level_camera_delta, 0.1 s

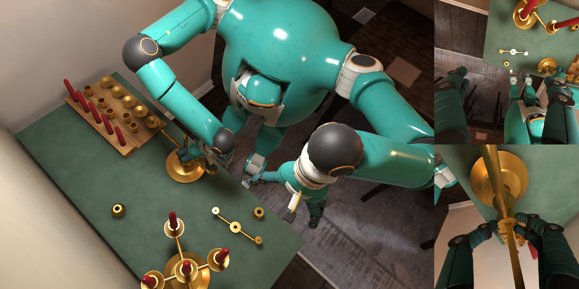R -16 887 446, -42 86 30, -74 -13 -66, 27, tips 0 -23 145, 12 23 147, -12 19 146. L 195 572 182, 0 100 0, -85 0 52, 126, tips 0 75 145, 12 -74 147, -12 -74 147. Base. Camera 1014, 9 88 47, 100 -10 0

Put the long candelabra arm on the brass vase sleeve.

R500499500500500500485t500515495i500484494m500492497 L500500500 B500500500
